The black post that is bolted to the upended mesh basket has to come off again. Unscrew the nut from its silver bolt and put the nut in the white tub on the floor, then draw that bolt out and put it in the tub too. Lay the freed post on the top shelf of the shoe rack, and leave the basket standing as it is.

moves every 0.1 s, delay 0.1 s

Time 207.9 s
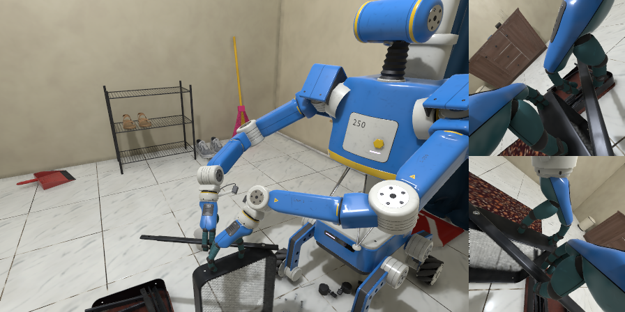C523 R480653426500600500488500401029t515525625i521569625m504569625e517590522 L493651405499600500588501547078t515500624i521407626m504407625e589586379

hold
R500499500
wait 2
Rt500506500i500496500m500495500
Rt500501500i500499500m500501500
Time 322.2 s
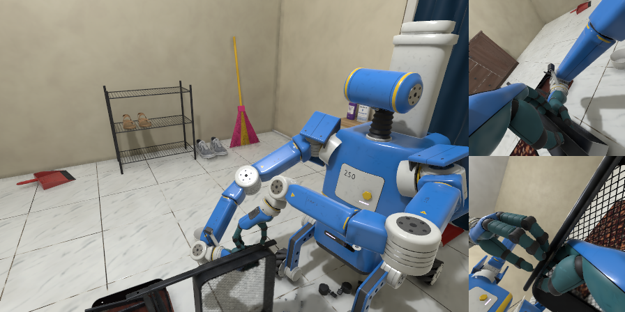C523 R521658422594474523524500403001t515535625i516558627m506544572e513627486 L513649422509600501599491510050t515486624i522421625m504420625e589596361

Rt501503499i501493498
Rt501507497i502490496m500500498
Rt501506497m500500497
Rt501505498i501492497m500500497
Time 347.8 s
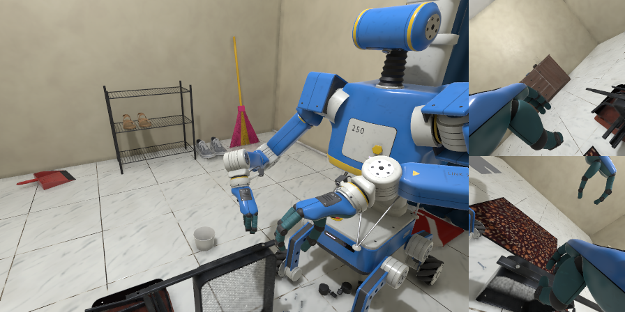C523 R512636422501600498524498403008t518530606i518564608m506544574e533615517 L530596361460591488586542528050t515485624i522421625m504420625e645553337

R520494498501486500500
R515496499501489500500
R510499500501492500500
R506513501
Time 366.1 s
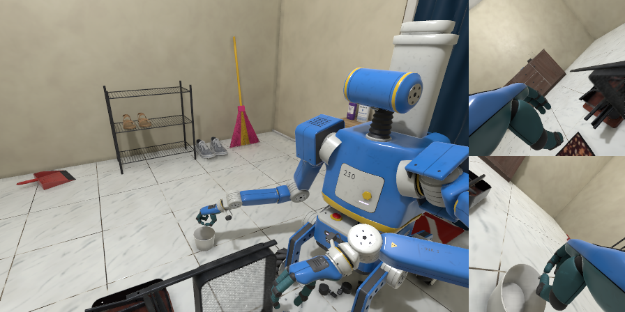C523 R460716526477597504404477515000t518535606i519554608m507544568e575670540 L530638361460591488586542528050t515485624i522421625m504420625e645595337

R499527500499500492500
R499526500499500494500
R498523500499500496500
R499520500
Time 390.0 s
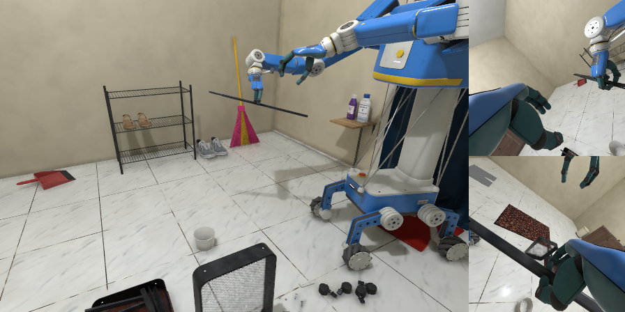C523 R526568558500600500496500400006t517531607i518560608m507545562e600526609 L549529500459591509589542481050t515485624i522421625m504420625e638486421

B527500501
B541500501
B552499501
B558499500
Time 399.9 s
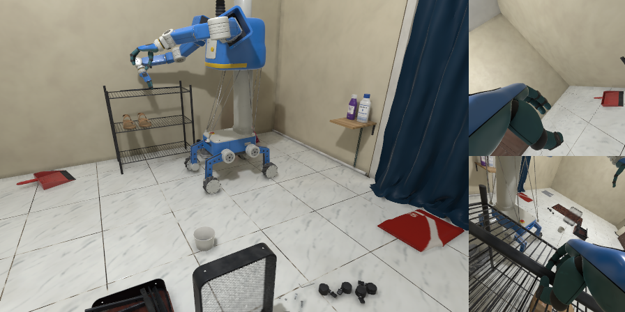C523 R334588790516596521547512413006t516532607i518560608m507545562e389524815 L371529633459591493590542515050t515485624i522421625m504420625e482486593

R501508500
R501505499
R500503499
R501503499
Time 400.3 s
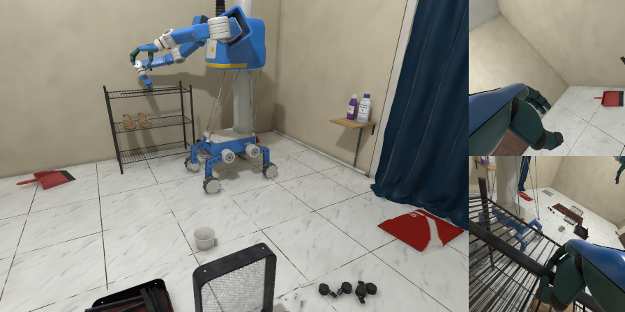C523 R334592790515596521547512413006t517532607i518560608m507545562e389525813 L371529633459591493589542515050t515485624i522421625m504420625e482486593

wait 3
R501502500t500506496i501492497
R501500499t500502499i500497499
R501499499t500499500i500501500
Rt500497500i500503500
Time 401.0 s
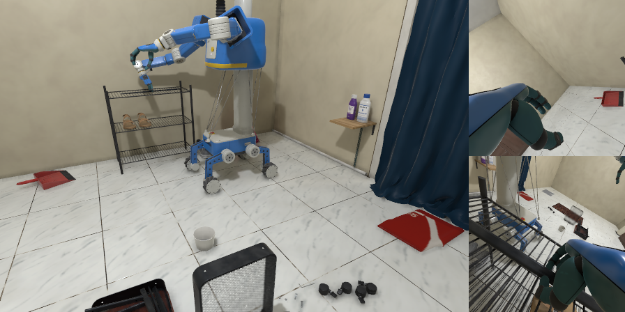C523 R334592790515596521547512413006t517531607i518561608m507545562e389525813 L371529633459591493589542515050t515485624i522421625m504420625e482486593

R501499500t500495500i500505500
R501498500t499487500i499513500m500499505
R501494501t499490499i498513499m500499506
R501487500t500494500i499508500m499501507
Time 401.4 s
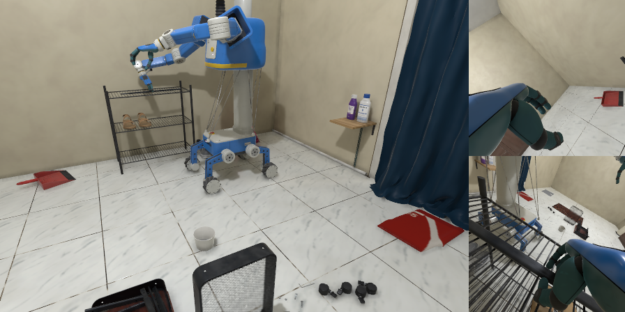C523 R334593790515596521547512413015t517526607i518566608m507545563e389526813 L371529633459591493590542515050t515485624i522421625m504420625e482486593

R501474499i499501500m499500506
R502462496t500501500m500500506
R504458491m500499504
R507462483
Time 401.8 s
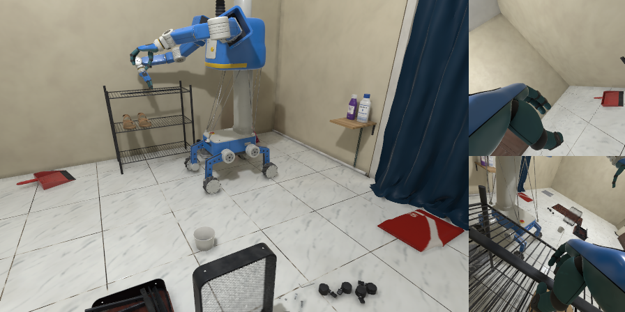C523 R334584789515597521547512413024t516520607i516574608m506544572e389523816 L371529633459591493590542515050t515485624i522421625m504420625e482486593

R509469474m500500501e498488507
R512475466e497488505
R514479461
R515481457
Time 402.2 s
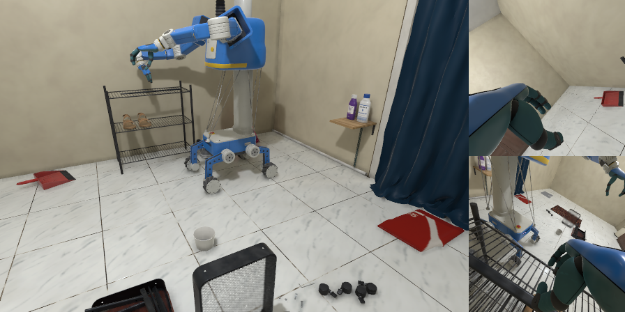C523 R337572781515596522547512413023t516521606i516573608m506544574e390519819 L371529633459591493590542515050t515485624i522421625m504420625e482486593

R515481456
R515482456
R515482456
R515482457
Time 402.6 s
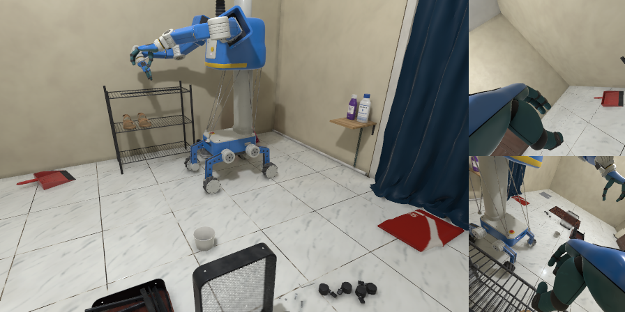C523 R342565764515596522547512413023t516521606i516573608m506544574e388520817 L371529633459591493590542515050t515485624i522421625m504420625e482486593

R513484462
R511487468
R509490476
R507492483
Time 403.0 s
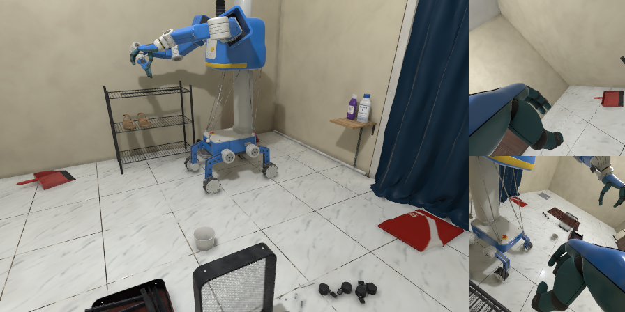C523 R347560749515596522547512413023t516521606i516573608m506544574e385521812 L371529633459591493590542515050t515485624i522421625m504420625e482486593

R504495491
hold
hold
hold
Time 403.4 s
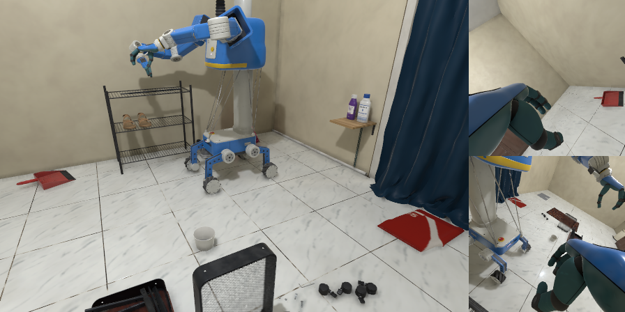C523 R349558744515596521547512413023t516521606i516573608m506544574e384522809 L371529633459591493590542515050t515485624i522421625m504420625e482486593

hold
hold
hold
R500499501
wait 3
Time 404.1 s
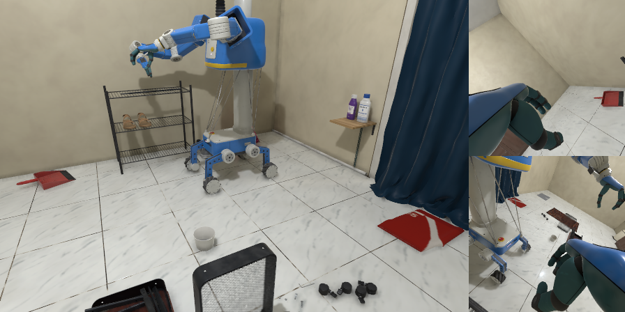C523 R349558744515596521547512413023t516521606i516573608m506544574e384522809 L371529633459591493590542515050t515485624i522421625m504420625e482486593

hold
hold
hold
hold
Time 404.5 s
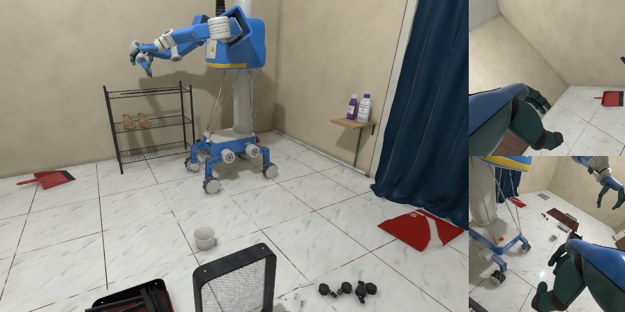C523 R349558744515596521547512413023t516521606i516573608m506544574e384522809 L371529633459591493590542515050t515485624i522421625m504420625e482486593

hold
hold
hold
hold
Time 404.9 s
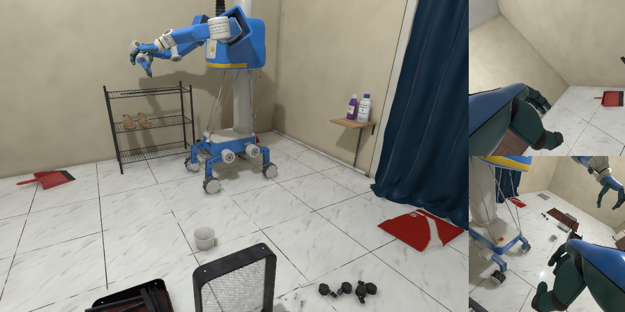C523 R349558744515596521547512413023t516521606i516573608m506544574e384522809 L371529633459591493590542515050t515485624i522421625m504420625e482486593

done
